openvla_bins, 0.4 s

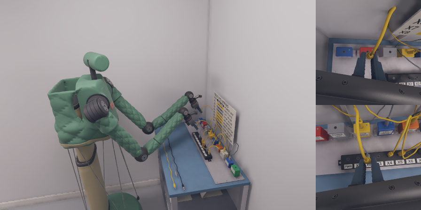R 346 205 1827, 61 69 39, 23 31 -92, 13. L 427 63 2021, 61 74 30, -6 41 -91, 14. Base. Camera 1135, -7 -90 -42

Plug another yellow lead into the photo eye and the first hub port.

145 157 174 140 138 134 0 150 180 148 128 128 128 0 128 128 128
